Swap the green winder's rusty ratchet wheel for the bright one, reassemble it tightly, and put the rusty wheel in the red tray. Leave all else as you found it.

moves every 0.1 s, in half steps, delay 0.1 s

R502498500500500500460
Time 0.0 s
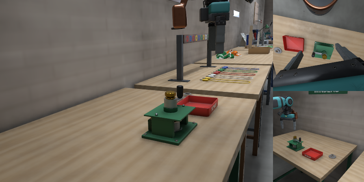C513 R557512424500600500484500401110

R500498498500506500460
R496500499500516500460
R487504499500532500463
R480508501500550500500
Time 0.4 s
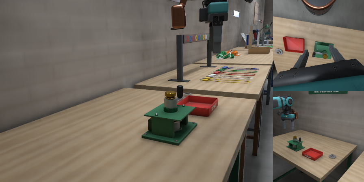C513 R556513424500600500475500403047

R473512500500568500500
R467512501500580500500
R466514502500586500500
R464514502500588500500
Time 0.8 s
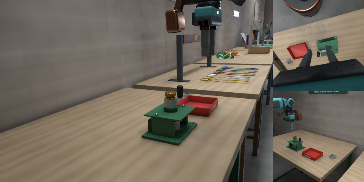C513 R550515424500600500434500425045

R463514500502588500500
R463514500502588500500
R463516500502588500500
R466514502500590502500
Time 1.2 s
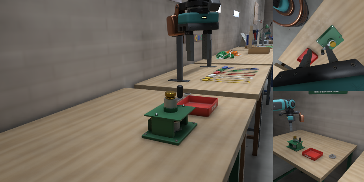C513 R543518424501600500404501472045

R464514502500590502500
R463514500500590500500
R463514500500588500500
R463514500500588500500
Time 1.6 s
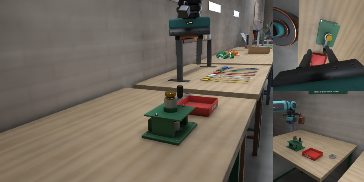C513 R536521425500600500404500528045

R464514502500588500500
R466514502500588500500
R466516502500584500500
R469516501500578500500
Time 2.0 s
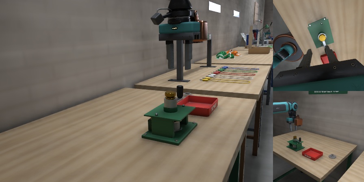C513 R529524425500600500433500574045

R473518500500566500500
R479524499500554500500
R485526499500538500500
R491522498500522500500
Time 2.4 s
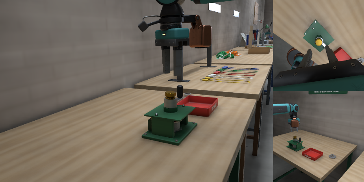C513 R524529426500600500464500593045

R498514498500510500500
hold
hold
hold
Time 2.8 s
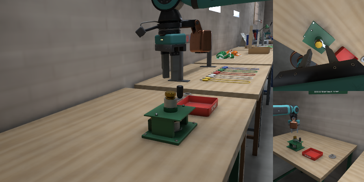C513 R524531426501600500469500595045

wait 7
R503496497
hold
hold
hold
R502498500500498502500
R502506500500492502500
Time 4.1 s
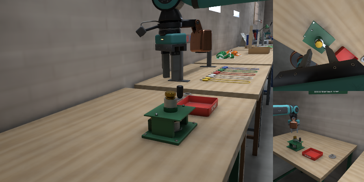C513 R524531425500600500468500595045

R502516500500482502500
R502532500500468500500
R502544500500460500500
R502548500500464500500
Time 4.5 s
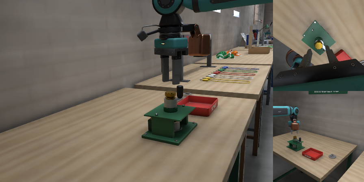C513 R524536426500600500453500588045

R502546498500476502500
R502536498500488502500
R502524498
R502510500
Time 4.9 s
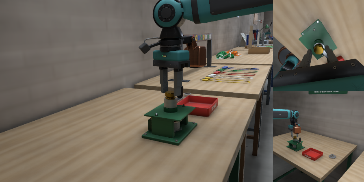C513 R524544426499600500443500582045

hold
hold
R502498498
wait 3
R502498500500500500460
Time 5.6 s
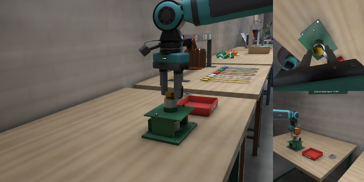C513 R524544426499600500443500582045

R502498500500500500460
R502498500500500500460
hold
R503498497500486500500
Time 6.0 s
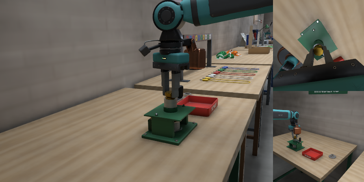C513 R524544426499600500443500582029

R503498497500464500500
R503496497500432500500
R503496497500400500500
R503496497500378500500
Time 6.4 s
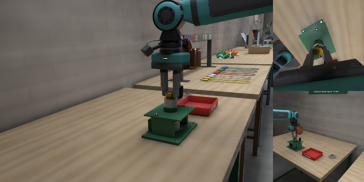C513 R524544426499600500418500558029

R503496497500368500500
R503496497500368500500
R503496497500368500500
R503496497500368500500
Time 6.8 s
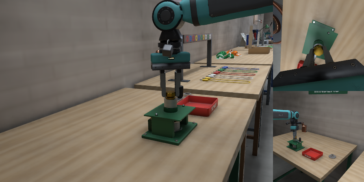C513 R524544426500600499402500479029

R503496497500368500500
R503496497500368500500
R503496497500368500500
R505496497500368500500
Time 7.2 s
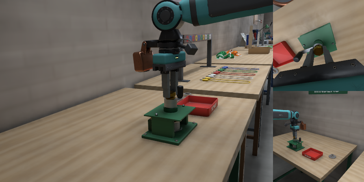C513 R524544426500600500449500414029

R505496497500368500500
R505496497500368500500
R505496497500368500500
R505496497500368500500
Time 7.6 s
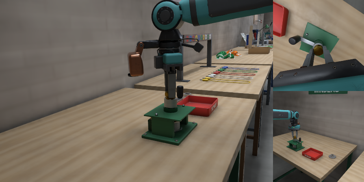C513 R524544426500600500529500404029

R505496497500368500500
R503494497500368500500
R504494499500368500500
R504494499500368500500
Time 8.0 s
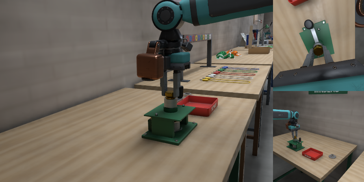C513 R524544426500600501590500457029

R504494499500368500500
R504494499500368498500
R504494499500368498500
R503494497500378500500
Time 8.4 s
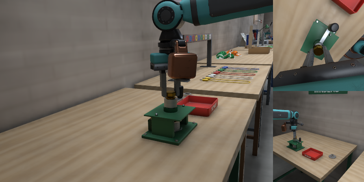C513 R524544426500600501593500538029

R503494497500394500500
R503494497500422500500
R504494499500458500500
R504494499500484500500
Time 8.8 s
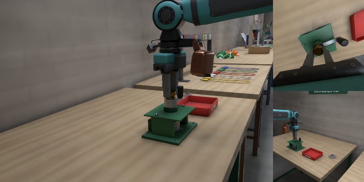C513 R524544426499600500561500579029

hold
hold
hold
R502498500
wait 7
R502496500500524500510
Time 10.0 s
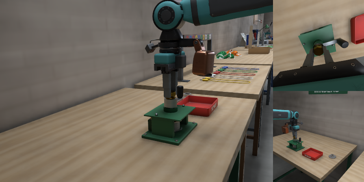C513 R524544426499600500560500580029

R504494499500552500500
R504494499500588500500
R502494500500612500500
R502494500500628500500
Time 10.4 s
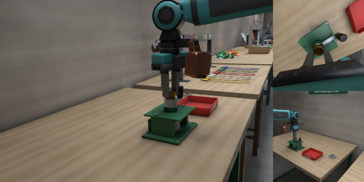C513 R524544426500600501589500545040

R502496500500632500500
R502498500500632500500
R502498498500632500500
R502498498500632500500
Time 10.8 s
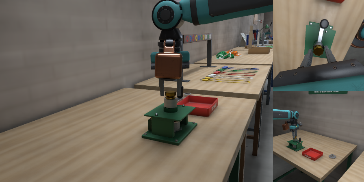C513 R524544426501600500593499464039

R502498498500630500500
R502498500500630500500
R502498500500632502500
R502498498500632502500
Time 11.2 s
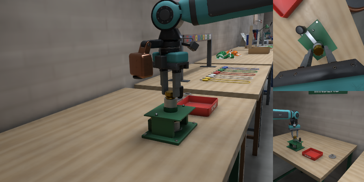C513 R524544426501600499536499407039

R502498498502632502500
R502498498500630500500
R502498500500632500500
R502498500500632500500
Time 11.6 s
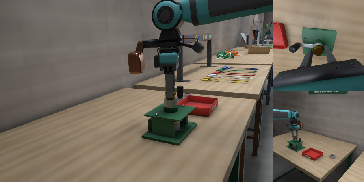C513 R524544426500600499455499411039

R502498498502632500500
R502498498502630500500
R502496498500630500500
R502496500500632500500
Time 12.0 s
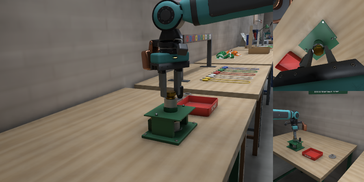C513 R524544426500600499404499473039

R502498500500632500500
R502498500500632500500
R502498498500630500500
R502498498500632500500
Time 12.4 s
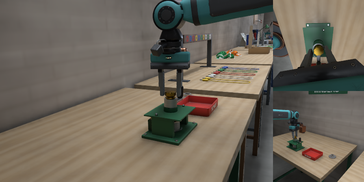C513 R524544426499600500416499554039

R502498498500628498500
R502498500500616498500
R502498500500594500500
R502498500500560500500
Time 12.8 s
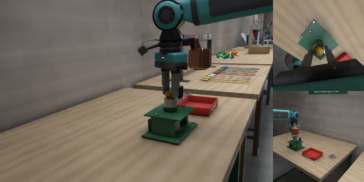C513 R524544426500600500474500597039

hold
hold
hold
hold
R502498498500476500460
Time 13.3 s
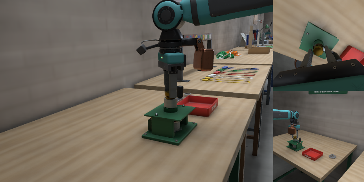C513 R524544426500600500486500599039

R502498498500448500500
R502498498500412500500
R502496500500388500500
R502496498500374500500
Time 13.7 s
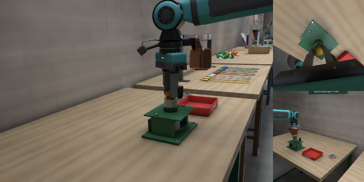C513 R524544426500600500451500587032

R502496498500370500500
R502496498500368500500
R502496498500368500500
R502496498500368500500
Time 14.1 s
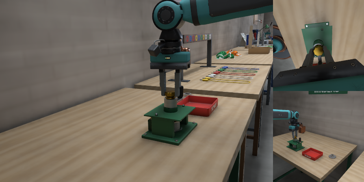C513 R524544426500600500403500523032

R502496498500368500500
R502496498500368500500
R503496497500368500500
R503496497500368500500
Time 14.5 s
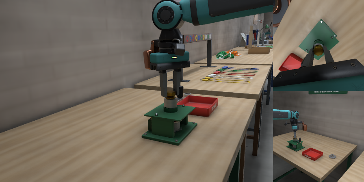C513 R524544426500600500418500443032

R504496499500368500500
R504496499500370500500
R504496499500370500500
R504496499500368500500
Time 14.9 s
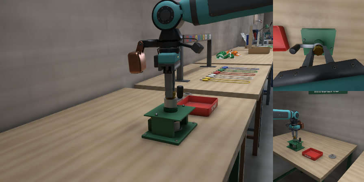C513 R524544426500600500487500401032

R504496499500368498500
R504496499500368498500
R504494499500368500500
R504494499500368500500
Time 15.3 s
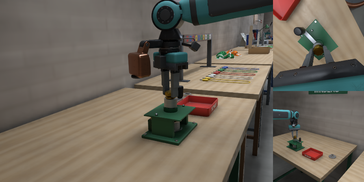C513 R524544426500600500565500424032

R504494499500368500500
R502494500500370500500
R502494500500370500500
R502494500500368500500
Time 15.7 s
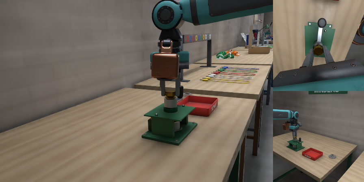C513 R524544426500600500600500496032

R502494500500370500500
R502494500500384500500
R502494500500406500500
R502494500500442500500
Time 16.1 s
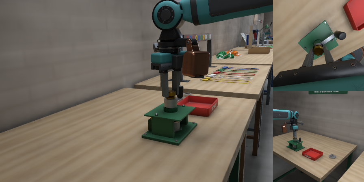C513 R524544426500600500574500568032

R502494500500472500500
hold
hold
hold
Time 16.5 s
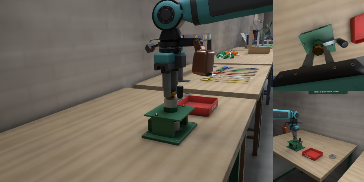C513 R524544426500600500560500580032

R502498500
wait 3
R502496500500524500510
R502494500500552500508
R502494500500588500500
R502496500500612500500
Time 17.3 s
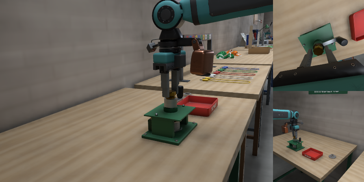C513 R524543426500600500574500567040

R502498498500626500500
R502498498500630500500
R502498498500632500500
R502498500500632500500
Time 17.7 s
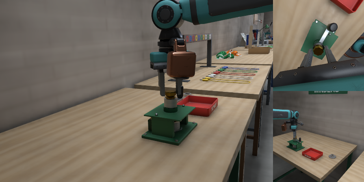C513 R524543426501600500600499495040

R502498500502632502500
R502498500502632502500
R502498498500632502500
R502498498500632500500
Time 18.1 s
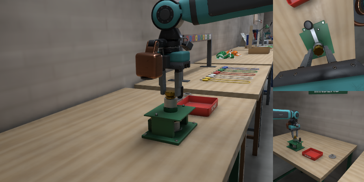C513 R524544426501600500563500422040

R502498498500632500500
R502498498500630500500
R502498500500630500500
R502496500502632500500
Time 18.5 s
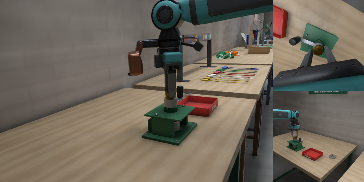C513 R524544426501600499485499401040

R502498500502632500500
R502498498502632500500
R502498498500630500500
R502498498500632500500
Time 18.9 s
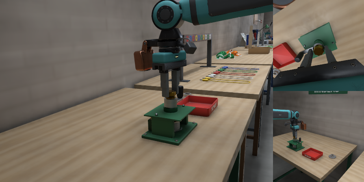C513 R524544426500600499416500445040

R502498500502632500500
R502498500502632500500
R502498498502630500500
R502498498500630500500
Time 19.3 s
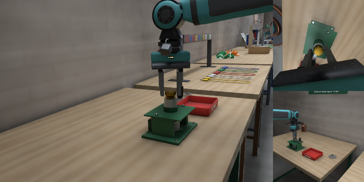C513 R524544426500600500403500525040

R502498498500632500500
R502498500500630500500
R502498500500616500500
R502496500500594500500
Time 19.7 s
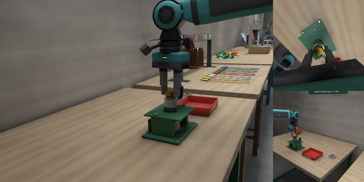C513 R524544426499600500453499588040

R502496498500558500500
R502498498500526500500
hold
R502498500
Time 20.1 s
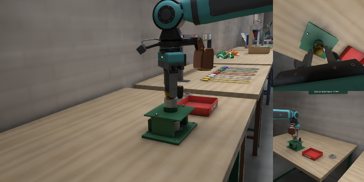C513 R524544426499600501486499599040

hold
R502496500500496500460
R502498498500476500500
R502498498500450500500
